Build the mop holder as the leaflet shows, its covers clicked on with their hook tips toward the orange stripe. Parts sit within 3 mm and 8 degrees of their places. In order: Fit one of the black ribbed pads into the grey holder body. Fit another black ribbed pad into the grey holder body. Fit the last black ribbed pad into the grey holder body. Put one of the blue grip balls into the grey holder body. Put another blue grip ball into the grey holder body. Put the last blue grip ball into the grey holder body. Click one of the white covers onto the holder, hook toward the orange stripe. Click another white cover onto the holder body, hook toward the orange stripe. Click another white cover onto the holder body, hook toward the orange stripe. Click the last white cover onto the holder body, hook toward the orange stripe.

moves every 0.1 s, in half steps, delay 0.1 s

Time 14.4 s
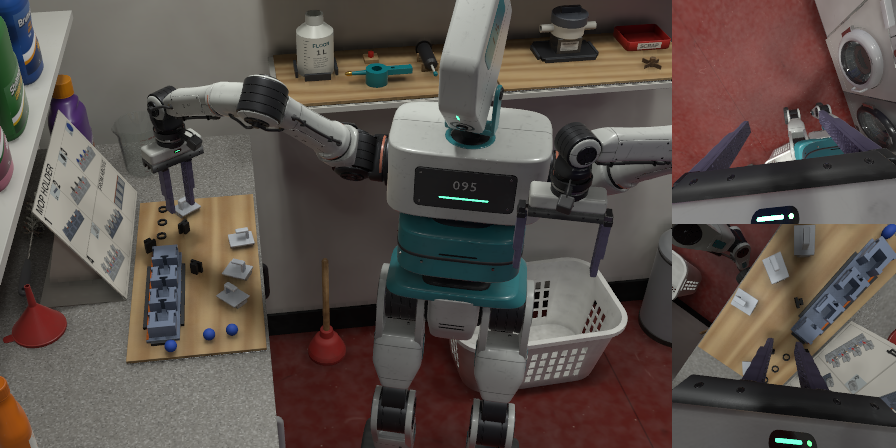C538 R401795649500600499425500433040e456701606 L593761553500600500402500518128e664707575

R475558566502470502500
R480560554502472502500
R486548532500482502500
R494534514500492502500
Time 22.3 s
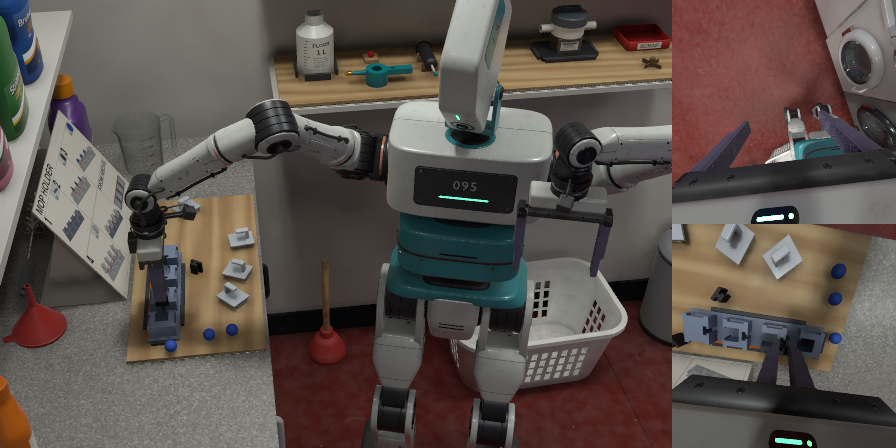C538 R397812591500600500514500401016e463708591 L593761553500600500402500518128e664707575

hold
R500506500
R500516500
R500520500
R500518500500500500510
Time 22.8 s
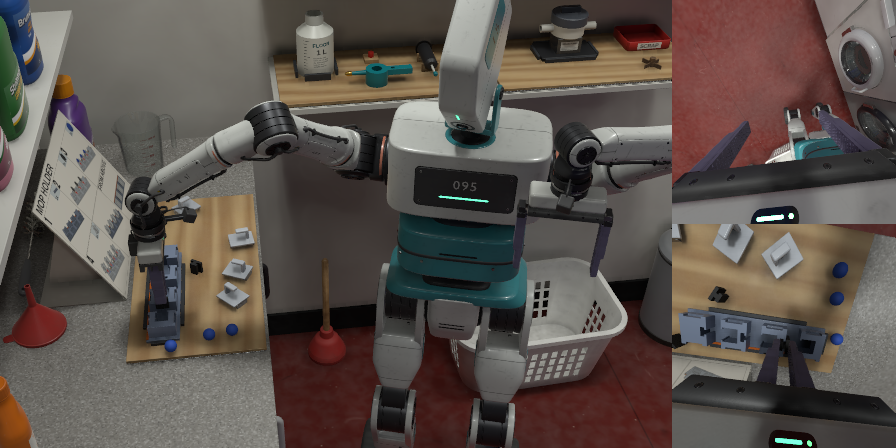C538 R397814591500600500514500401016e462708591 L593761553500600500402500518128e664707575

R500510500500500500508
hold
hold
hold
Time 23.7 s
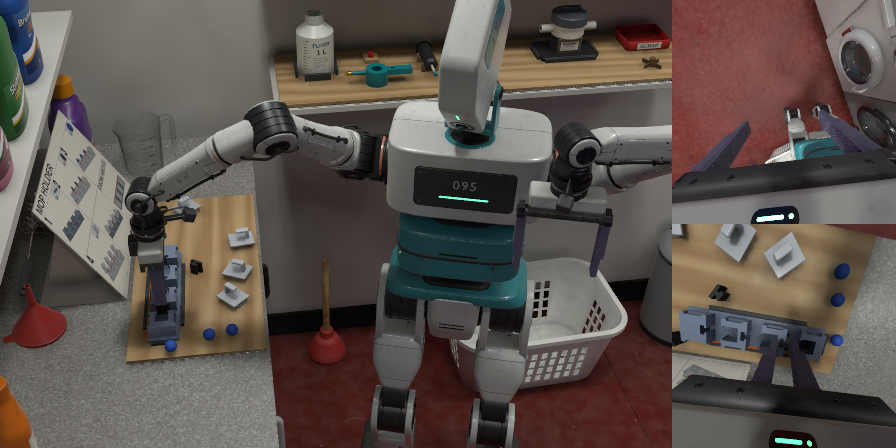C538 R397814591500600500516500401024e463708592 L593761553500600500402500518128e664707575

R512452534500466500500
R518464548500466498500
R520478558500464498500
R523492562502464500500
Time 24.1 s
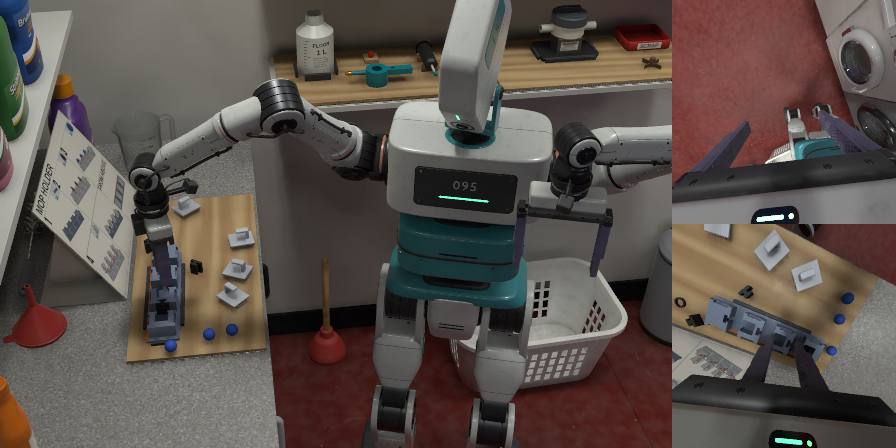C538 R400803596500600500538500407040e466699598 L593761553500600500402500518128e664707575

R525498564502464500500
R525498562500464500500e504470554
R523500564500466500500
R523504564500466500500e504480540
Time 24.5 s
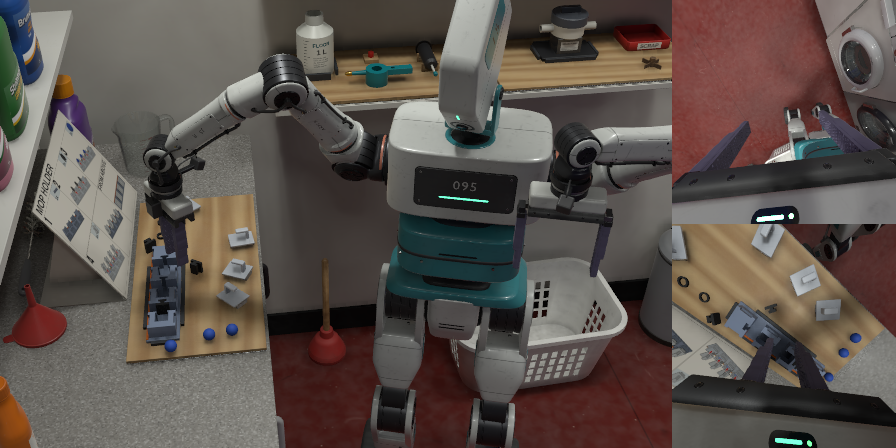C538 R405801612500600500565500424040e468692609 L593761553500600500402500518128e664707575

R523510562502464498500e502490520
R522520558502464498500e496498508
R516532546500468500500e488506500
R512542532500470500500e478510502
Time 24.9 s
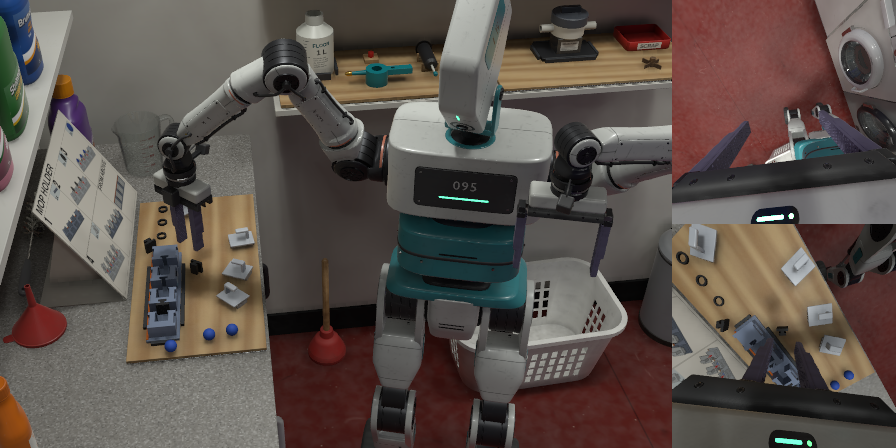C538 R410804625500600500583500444040e468689615 L593761553500600500402500518128e664707575

R506542518502480500500e476510506
R502532506502490500500
R502516502
hold
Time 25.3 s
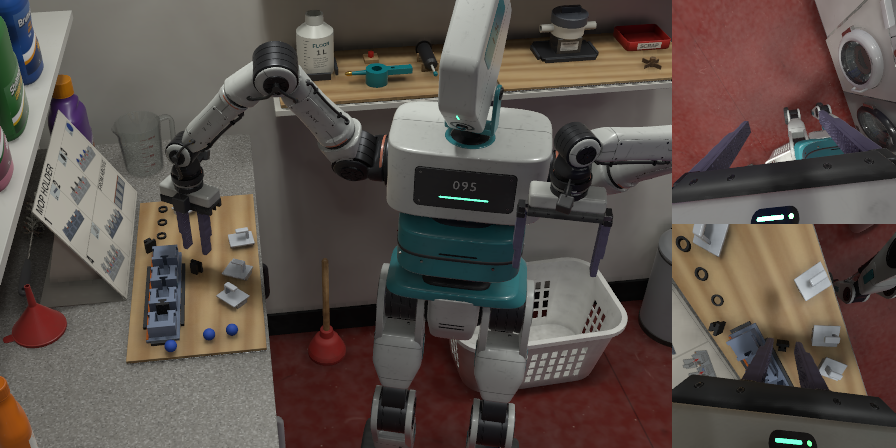C538 R412812630500600500591500458040e463691617 L593761553500600500402500518128e664707575

R500500500500500500500
hold
R500502498
R498512498
R498524498
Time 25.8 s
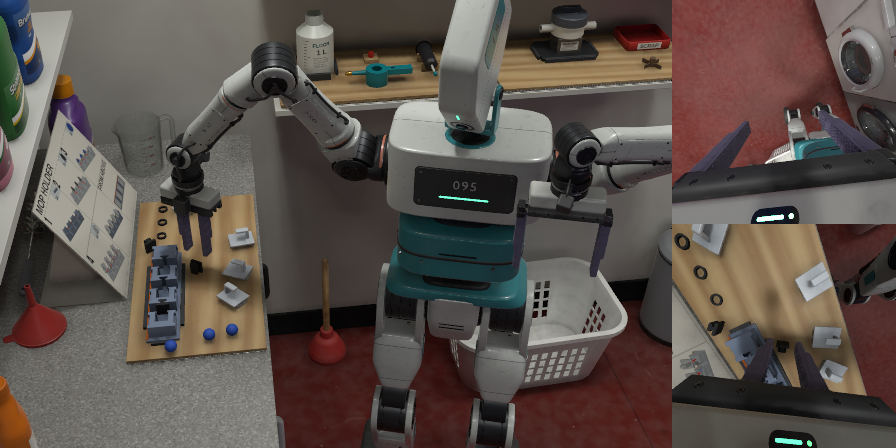C538 R412813630500600500591500458040e463691617 L593761553500600500402500518128e664707575

R498534500
R498540500
R498534500
R500522500
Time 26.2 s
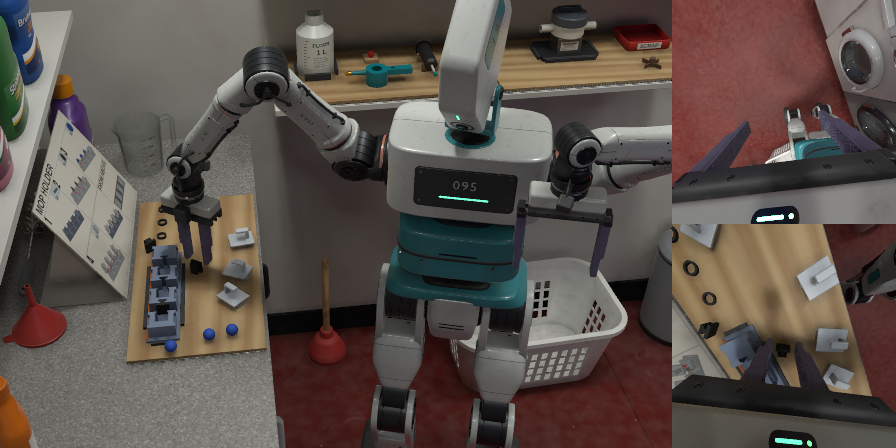C538 R412820629500600500591500458040e458694617 L593761553500600500402500518128e664707575

hold
R500502500
hold
R500500500500500500460
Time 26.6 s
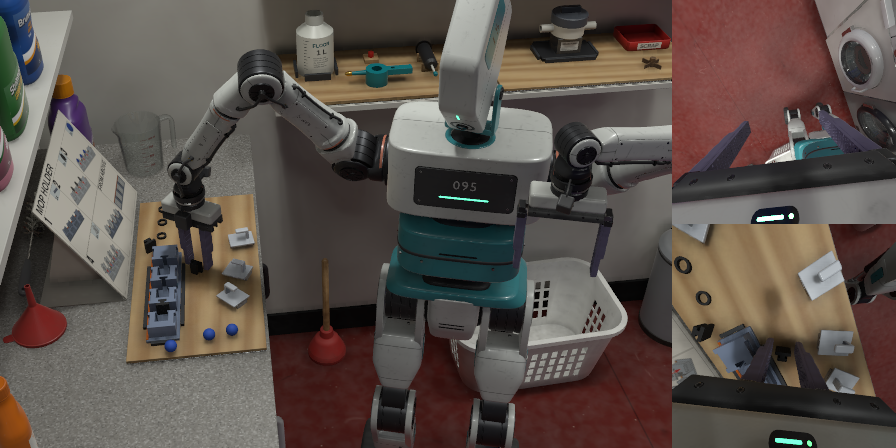C538 R412823630500600500591500458040e456696618 L593761553500600500402500518128e664707575

hold
hold
hold
hold
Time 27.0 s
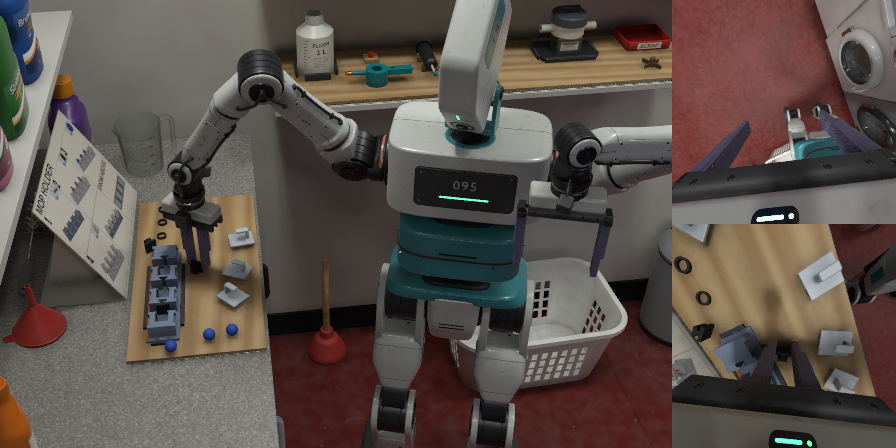C538 R412823630500600500591500458027e456696618 L593761553500600500402500518128e664707575

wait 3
R500490500500508500500
R500478500500518500500
R500474500500536500500
R498474500500554500500
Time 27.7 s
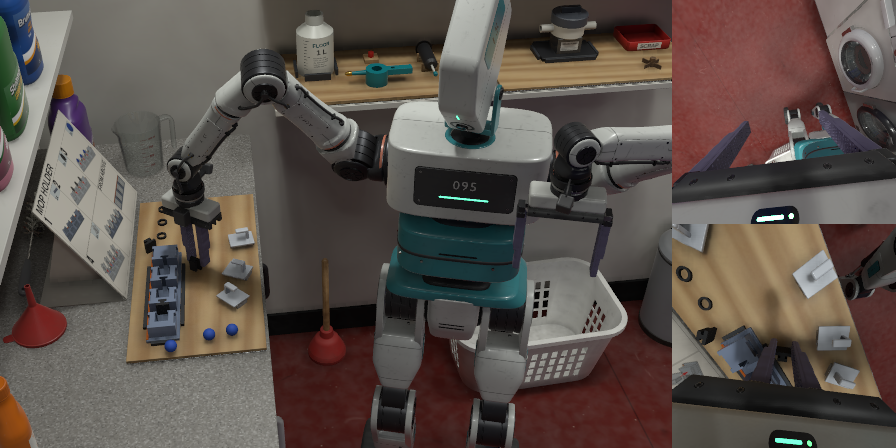C538 R412820629500600500586500449027e458695616 L593761553500600500402500518128e664707575

R498474500500562500500
R496474498500562500500
R494476498500564500500
R492476498500564500500
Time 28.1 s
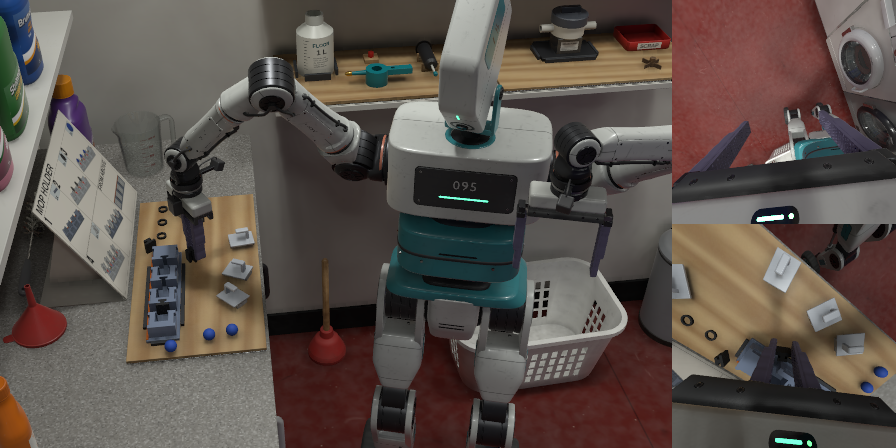C538 R411814629500600500554500416027e462695609 L593761553500600500402500518128e664707575

R490476496500564500500
R486478496500564500500
R482482496500564500500
R480486494500566500500
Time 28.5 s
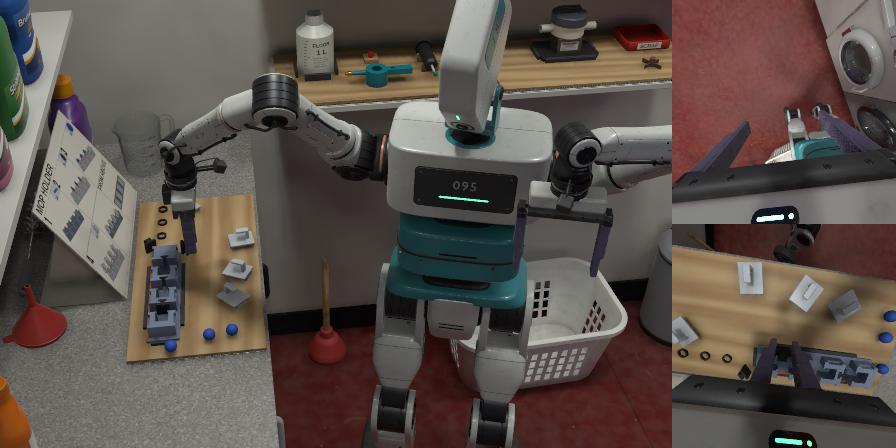C538 R409809629500600500513500401027e464699601 L593761553500600500402500518128e664707575

R478490492500566500500
R474494494500564500500
R474498494500564500500
R476500494500564500500
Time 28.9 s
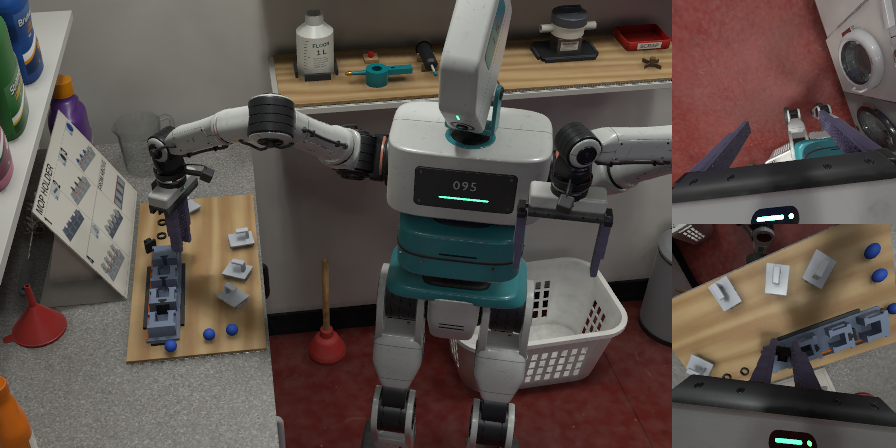C538 R403807627501600500458500409027e462705594 L593761553500600500402500518128e664707575

R476500492500564502500
R474502492500564502500
R474506492500566500500e484528492
R476510494500564500500
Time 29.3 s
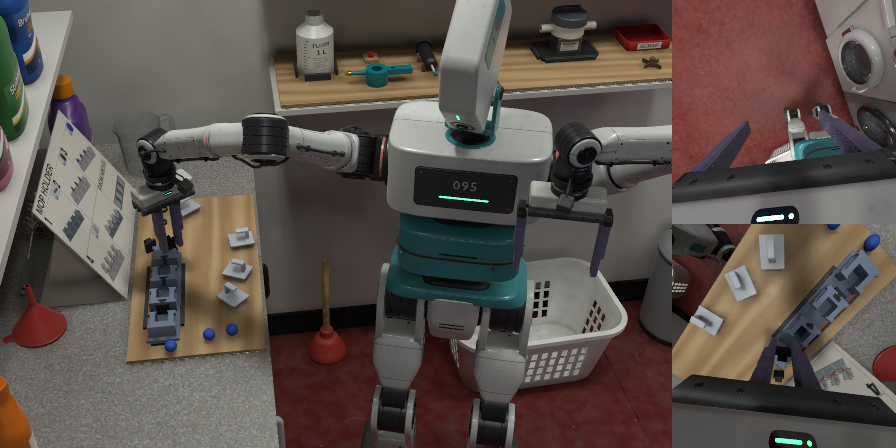C538 R398807626500600500420500440027e459713590 L593761553500600500402500518128e664707575

R480512494500560500500
R484514496500556502500
R488518496500538502500
R492520498498520500500
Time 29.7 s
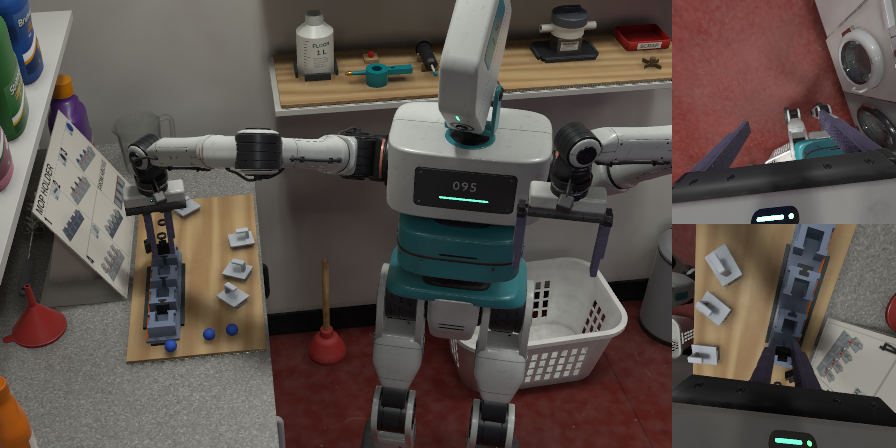C538 R394809624500600501403500476027e456719588 L593761553500600500402500518128e664707575

R496512500498508500500
R500504500500502500500
hold
hold
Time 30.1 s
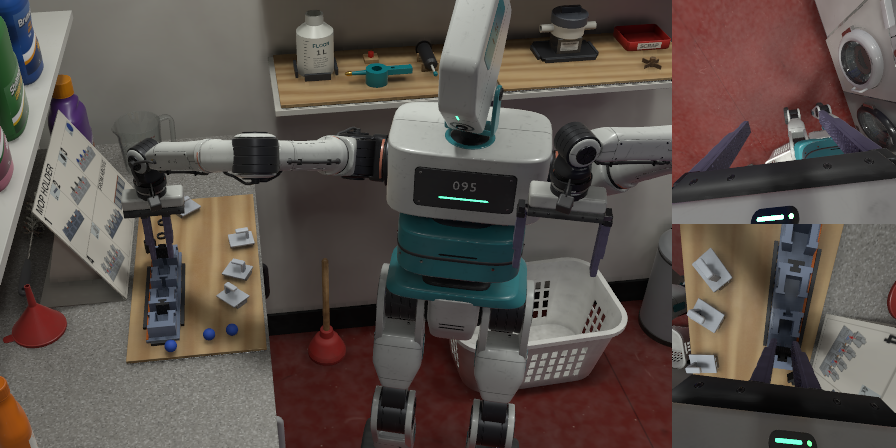C538 R393812624500600500401500485027e454721588 L593761553500600500402500518128e664707575

R500502498
R502506498
R502508498
R500508500
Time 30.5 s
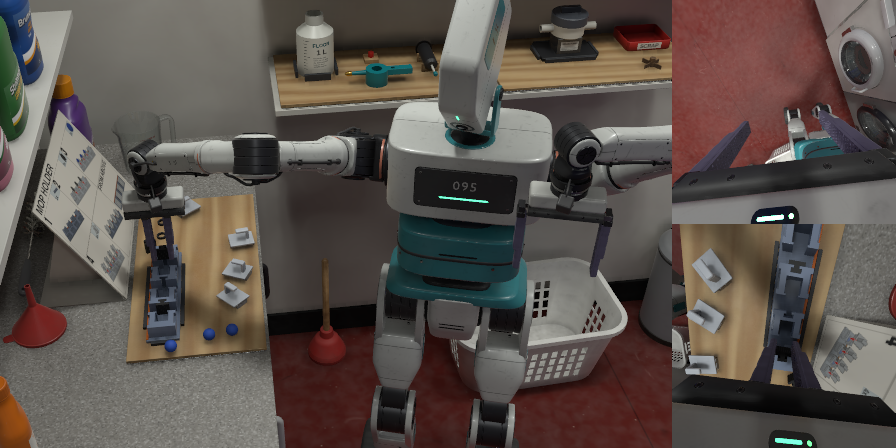C538 R393813624500600500401500485027e455722588 L593761553500600500402500518128e664707575

R500508500
R500508500
hold
hold
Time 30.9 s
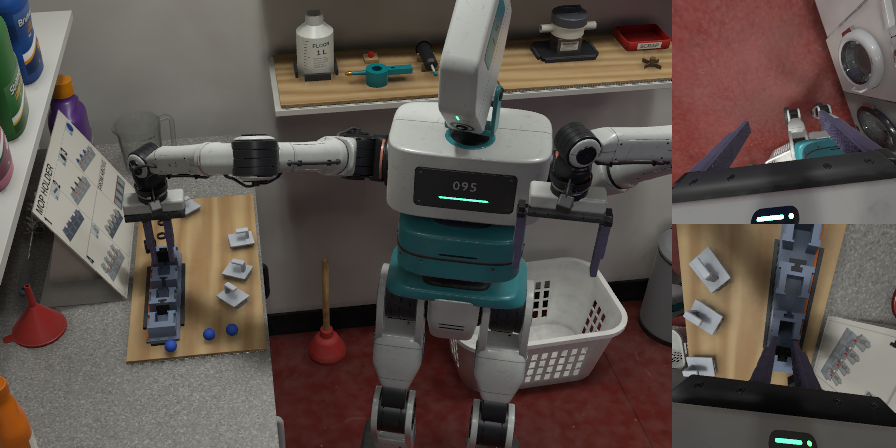C538 R393815624500600500401500485027e454722588 L593761553500600500402500518128e664707575

hold
R500510500
R500520500
R500524500
R500522500
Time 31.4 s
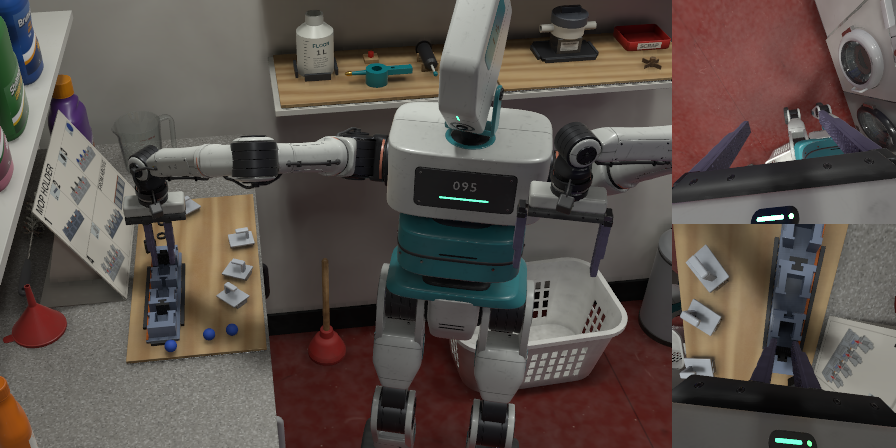C538 R393817624500600500401500485027e454723588 L593761553500600500402500518128e664707575

R500518500
R500512500500500500510
R500506500500500500508
hold
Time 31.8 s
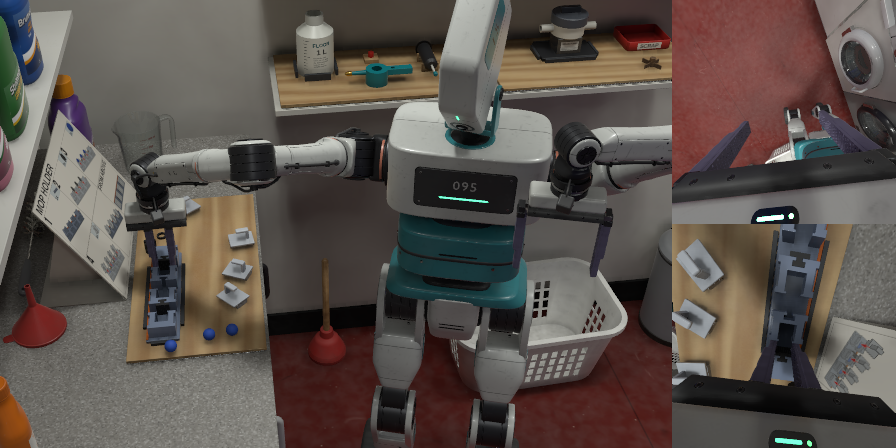C538 R393821624500600500401500485027e453725588 L593761553500600500402500518128e664707575

hold
hold
hold
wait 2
R500482500
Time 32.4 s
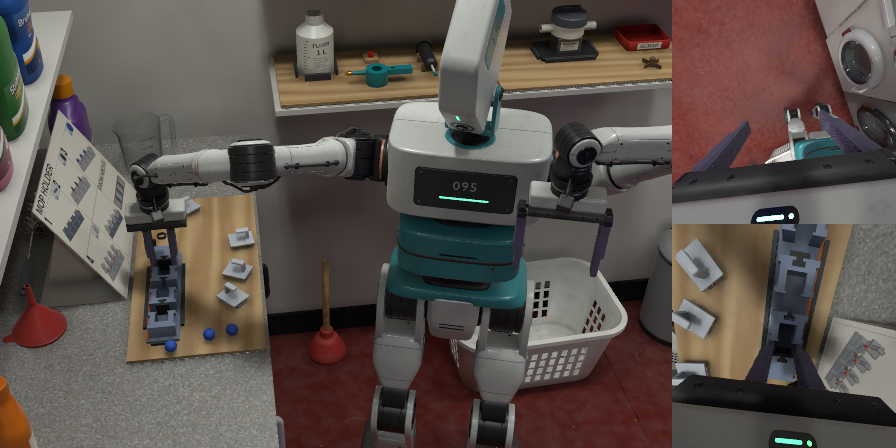C538 R393821624500600500401500485035e452725588 L593761553500600500402500518128e664707575

R498462502500498500500
R498454506500488500500
R494456512500474500505
R488462522500468500500
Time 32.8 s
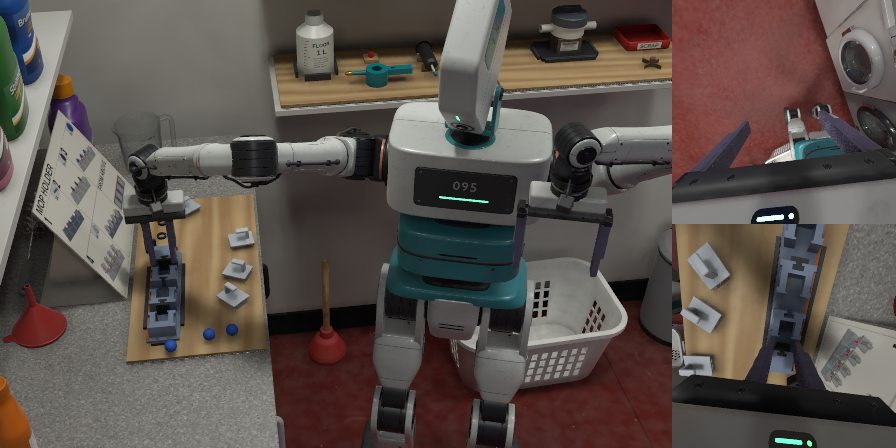C538 R393814625500600500402500481035e454722588 L593761553500600500402500518128e664707575

R482470532500466500500
R478482540500464500500
R476492542500464500500
R476498544500466500500
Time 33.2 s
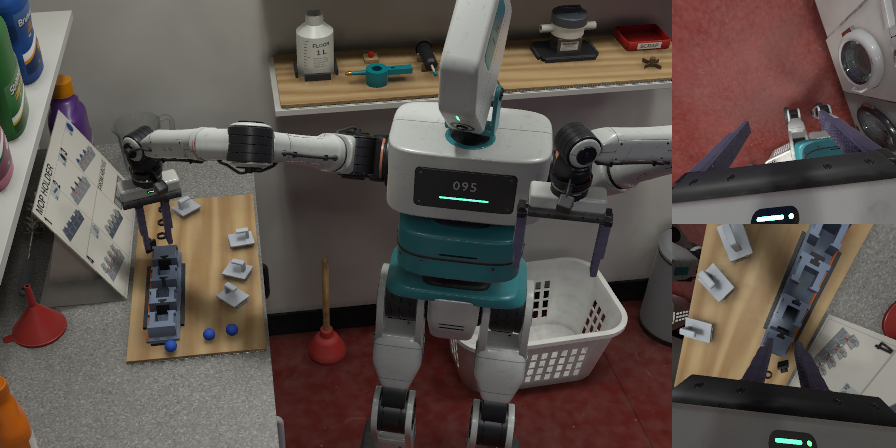C538 R390808630500600500408500460040e451718594 L593761553500600500402500518128e664707575

R476504544500466500500
R478512538500468500500e474496538
R482518532500472500500
R488522522500482502500
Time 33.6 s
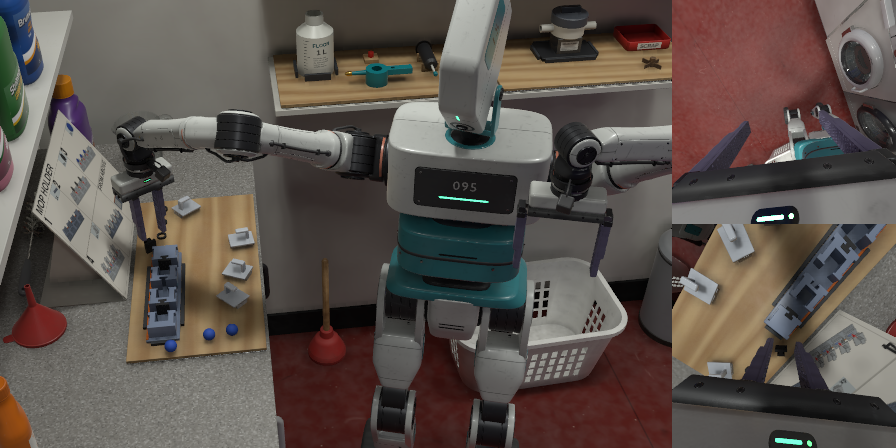C538 R385808639500600500422500437040e444717603 L593761553500600500402500518128e664707575

R494522512502492502500
R498514502502496500500
hold
hold
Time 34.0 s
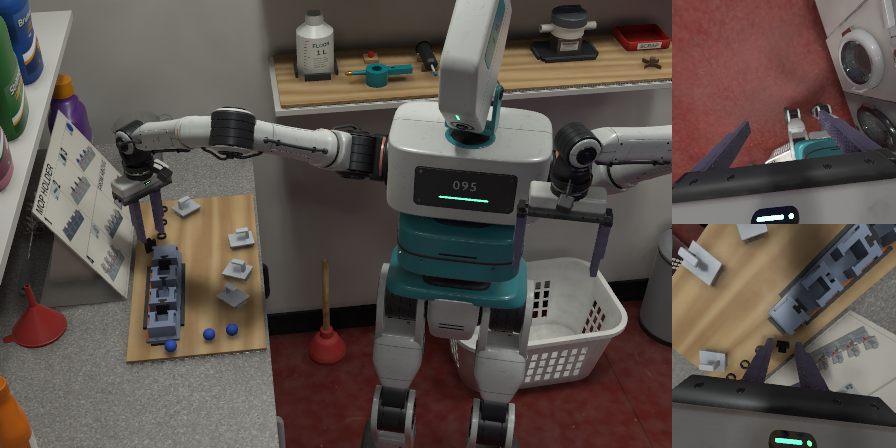C538 R383813643500600500431500428040e442719606 L593761553500600500402500518128e664707575

hold
R500510502
R500524504
R500536504500498500500
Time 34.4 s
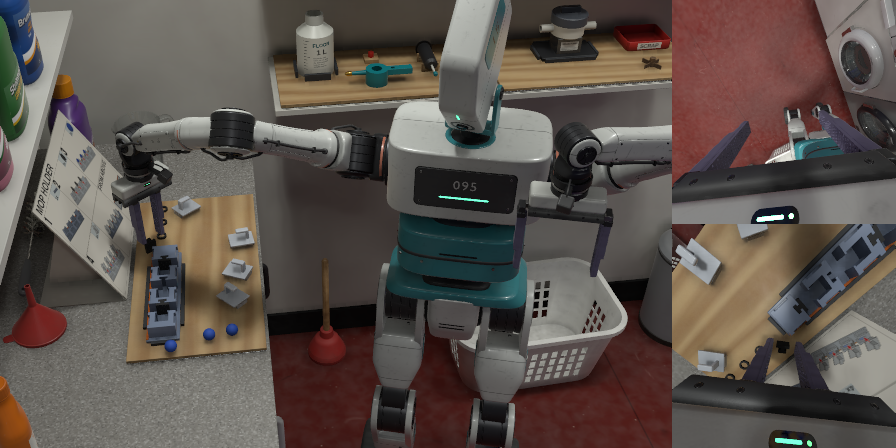C538 R383814644500600501431501428040e442719606 L593761553500600500402500518128e664707575

R498540502
R500532500500498500500
R500520498
R500510500
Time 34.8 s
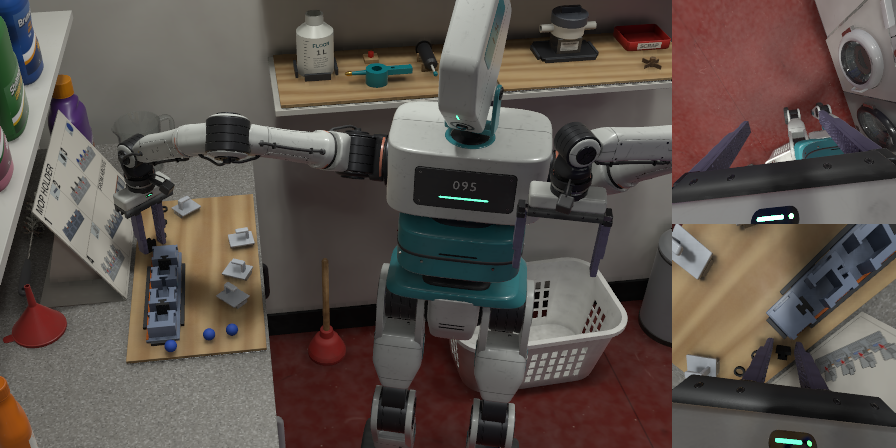C538 R382822644500600501432501427040e439722607 L593761553500600500402500518128e664707575

hold
hold
R500500500500500500460
hold
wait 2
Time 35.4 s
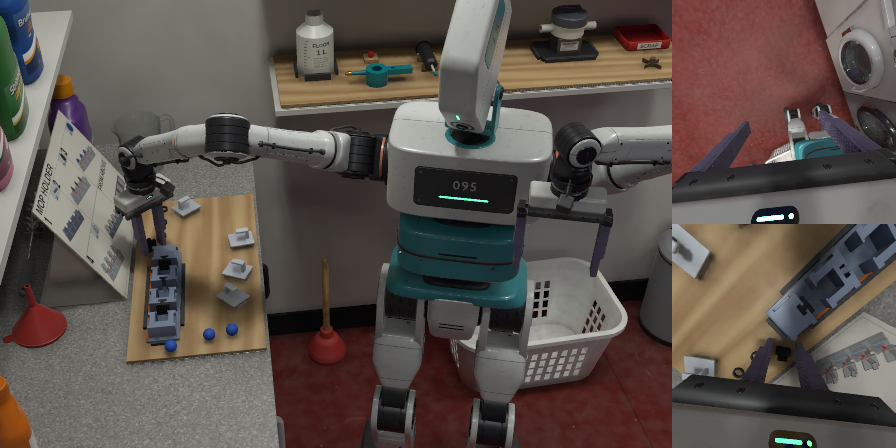C538 R382823644500600501432501427040e439723607 L593761553500600500402500518128e664707575

hold
hold
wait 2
R500484500500504500500
R502464496500508500500
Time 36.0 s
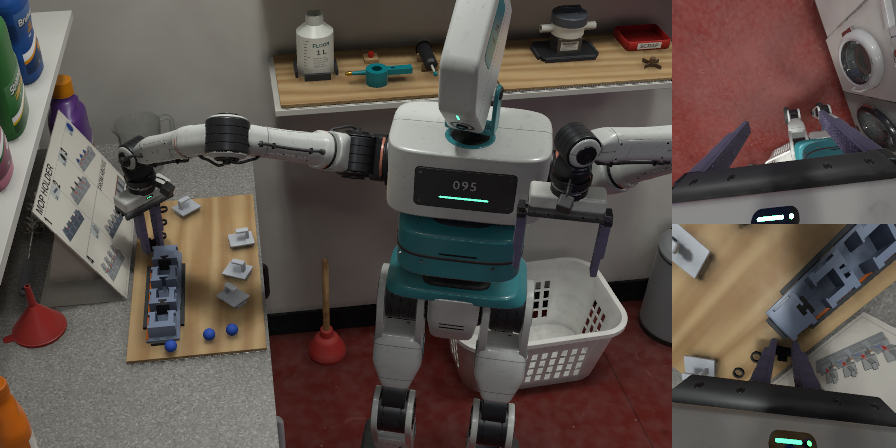C538 R382823644500600501432501427027e439723607 L593761553500600500402500518128e664707575

R506448484500518500500
R510442472500528500500
R518452452500532500500
R523470434500534500500
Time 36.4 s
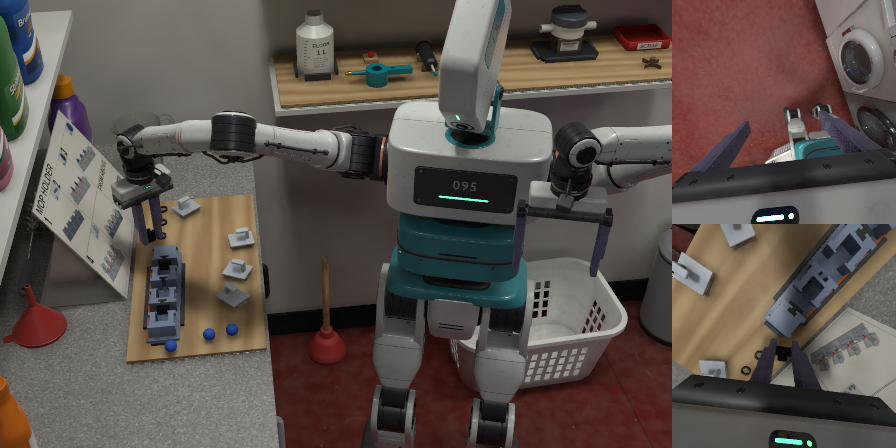C538 R384812641500600500423500437027e443719603 L593761553500600500402500518128e664707575

R527488424500534500500
R527498422500534498500
R527500422498534498500
R527502422498534500500
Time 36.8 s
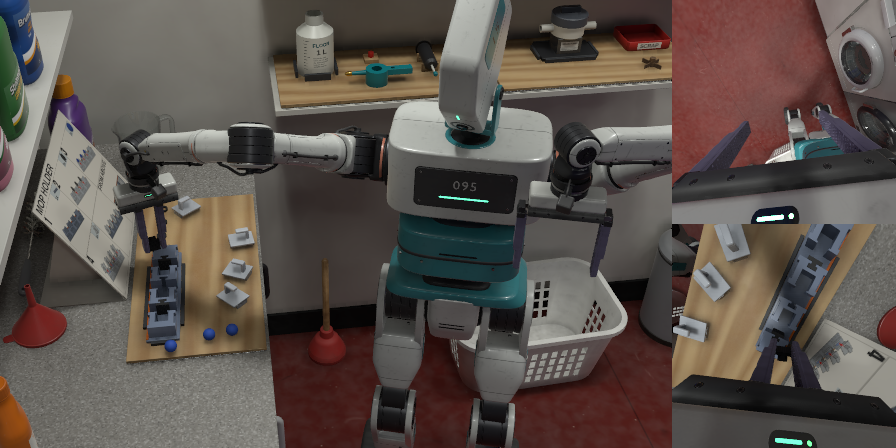C538 R388808627499600501410500456027e453719591 L593761553500600500402500518128e664707575

R525506426500532500500
R523510436500528498500
R516514456498518498500
R508516476498508500500
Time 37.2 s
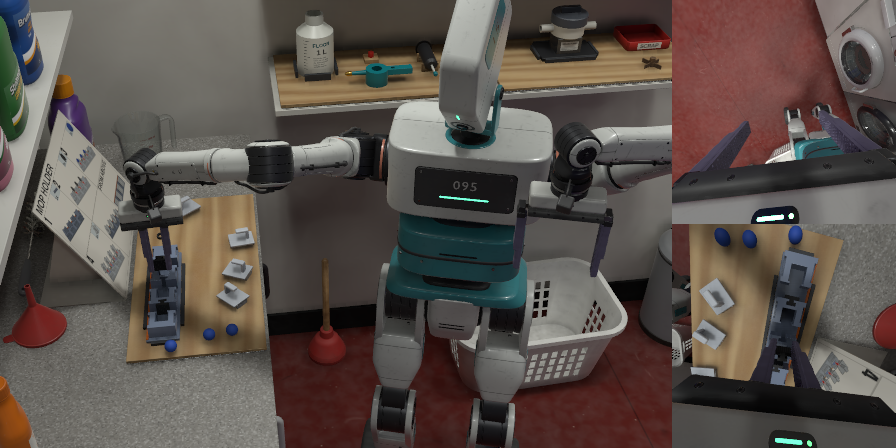C538 R395810609500600501402500482027e462722581 L593761553500600500402500518128e664707575

R504512490
Re502496502
R500500500
hold
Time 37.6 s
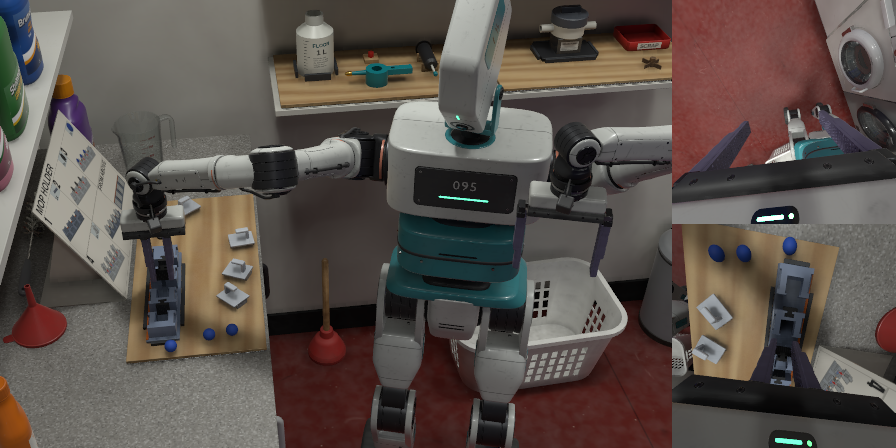C538 R396812606500600500401500486027e463723580 L593761553500600500402500518128e664707575

hold
hold
R498502500
R496504500
R498506500
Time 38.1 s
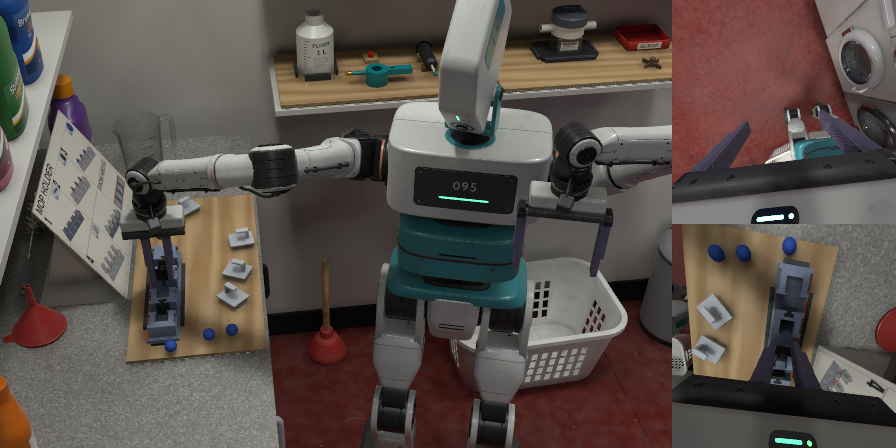C538 R396812606500600500401500485027e463723580 L593761553500600500402500518128e664707575

R500508500
R500508500
R500508500
hold
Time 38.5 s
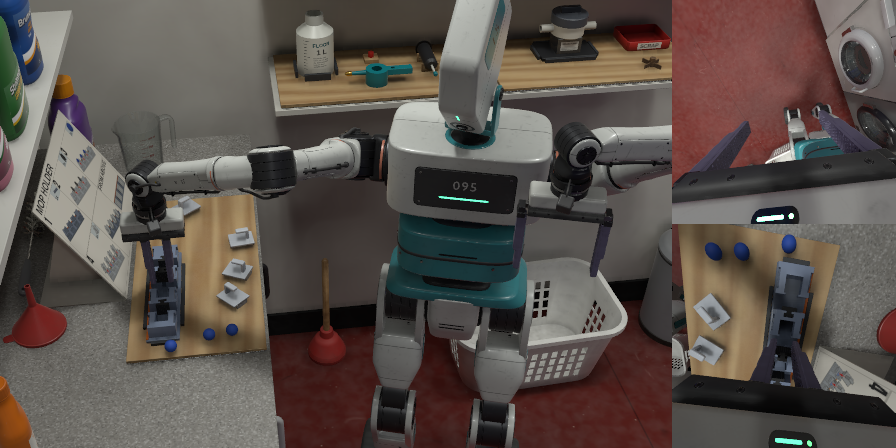C538 R395814606500600500401500486027e463724580 L593761553500600500402500518128e664707575

R500502500
hold
hold
R500510500
R500520500
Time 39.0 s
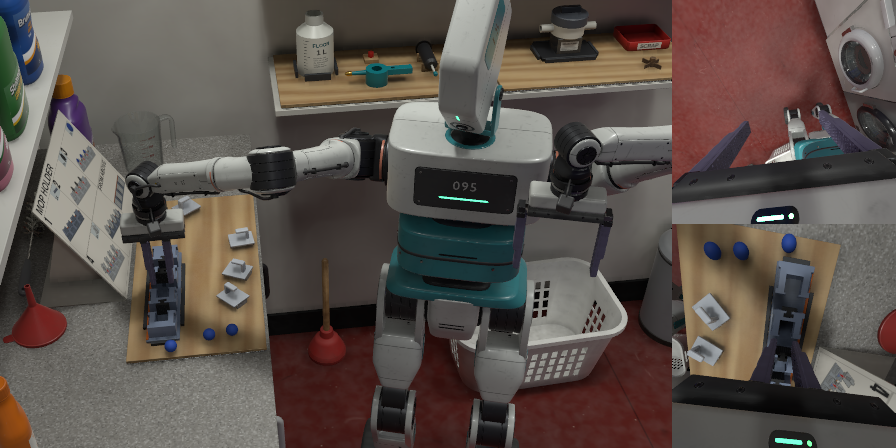C538 R395814606500600500401500485027e462724580 L593761553500600500402500518128e664707575

R500524500
R500522500
R500516500
R500512500500500500510
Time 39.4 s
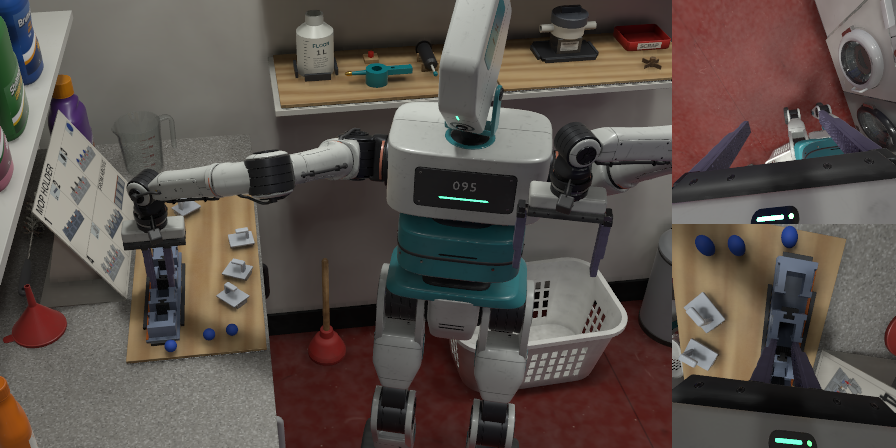C538 R395820606500600500401500485027e461726580 L593761553500600500402500518128e664707575

R500506500500500500508
R500502500
hold
hold
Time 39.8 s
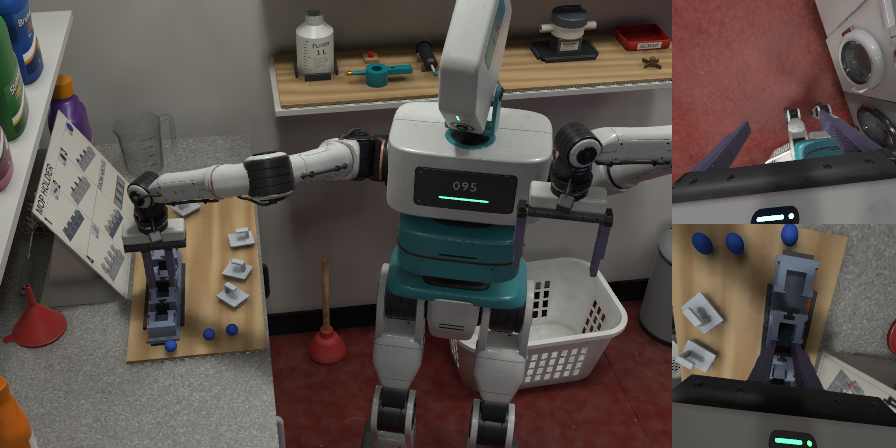C538 R395821606500600500401500486035e461727580 L593761553500600500402500518128e664707575

hold
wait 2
R500480500
R504462494
R522458476
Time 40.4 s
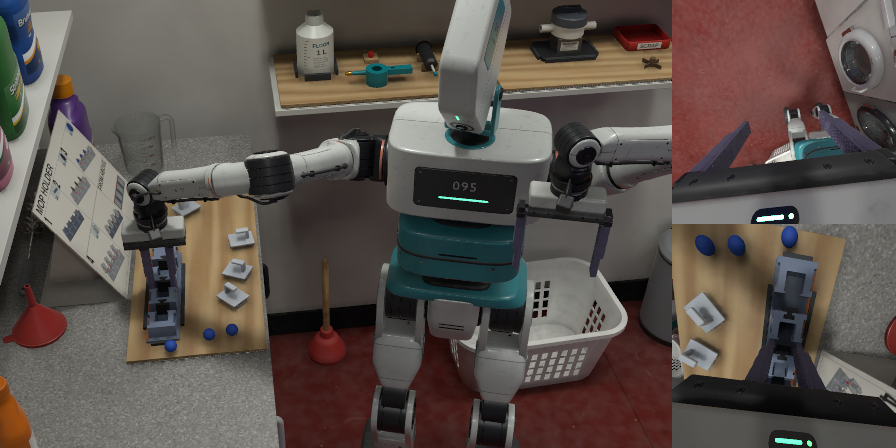C538 R395818606500600500401500485035e461726580 L593761553500600500402500518128e664707575

R542462454500500500505
R557476438
R565492427e578492469
R569500423e580498471
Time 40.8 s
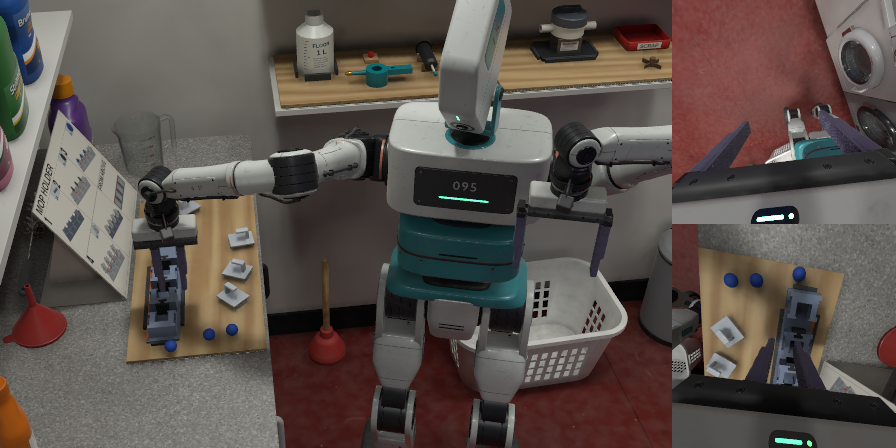C538 R406811595499600500401499485035e473723575 L593761553500600500402500518128e664707575

R569500423e580502475
R565502427e574506481
R559504433e564506487
R544506452
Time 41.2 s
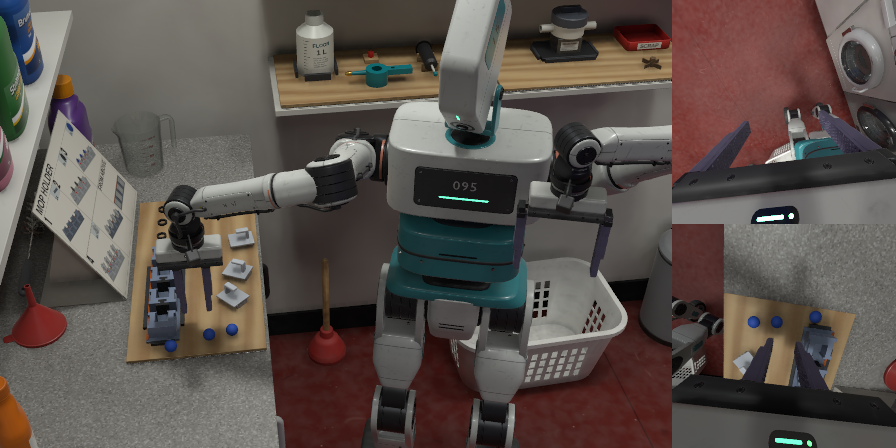C538 R420811578499600500401499485040e490723570 L593761553500600500402500518128e664707575

R526508470
R512506486
hold
hold
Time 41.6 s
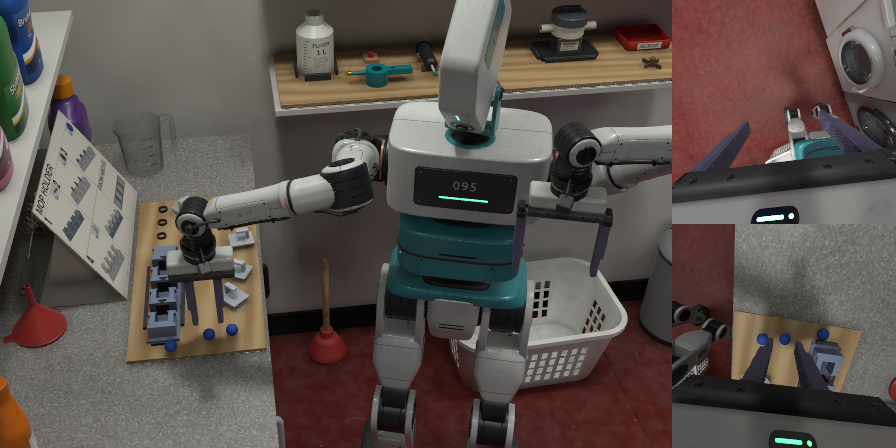C538 R425813572500600500401500485040e498724568 L593761553500600500402500518128e664707575

hold
R498512500
R496526500
R496538500
R498542498
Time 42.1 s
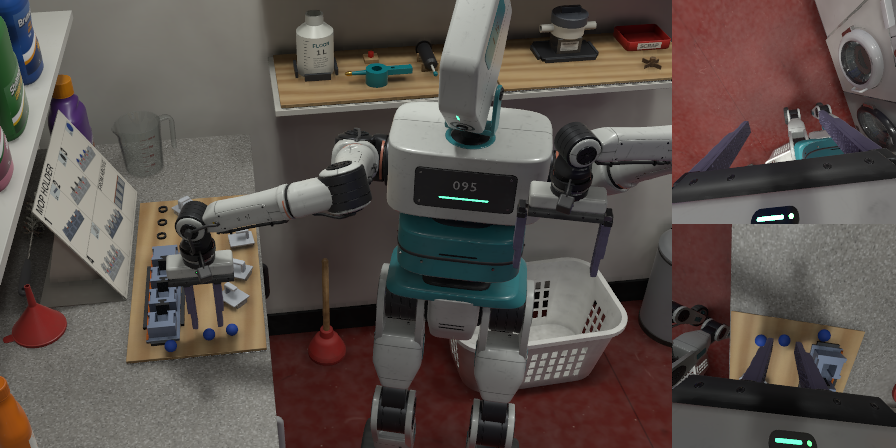C538 R425816572500600500401500486040e496726568 L593761553500600500402500518128e664707575

R498536500
R500524500
R500512500
hold
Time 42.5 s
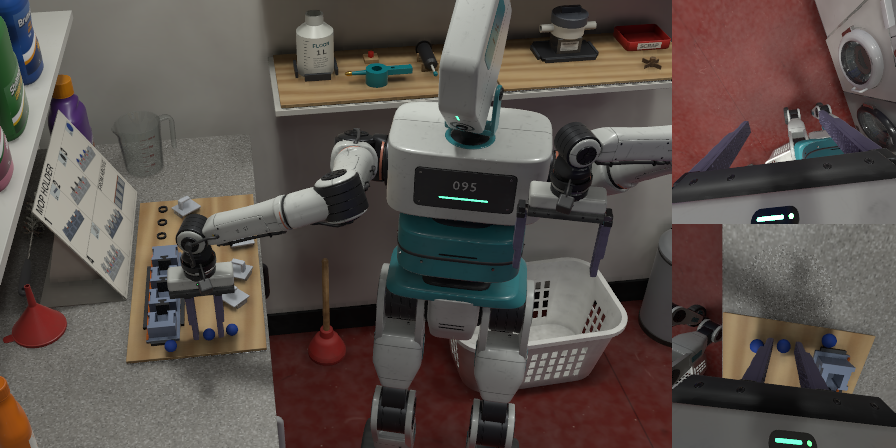C538 R425823572500600500401500485040e495729567 L593761553500600500402500518128e664707575

hold
R500498500500502500460
hold
R500500500
hold
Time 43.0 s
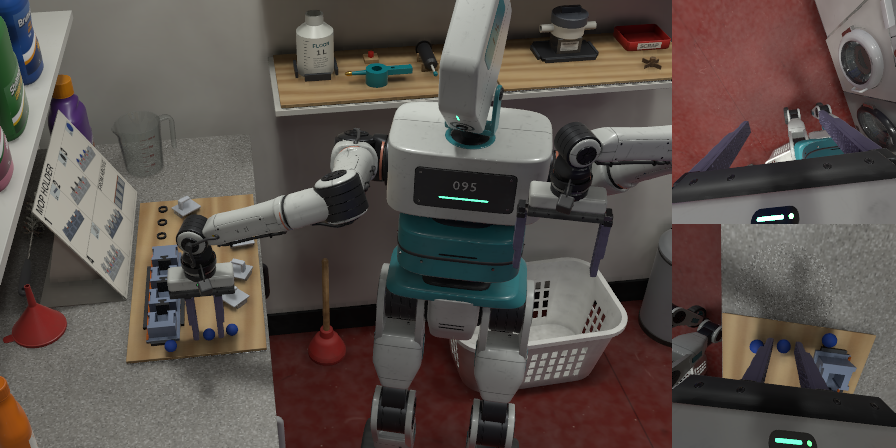C538 R425823572500600500401500486040e495730567 L593761553500600500402500518128e664707575

hold
hold
hold
hold
R498484500
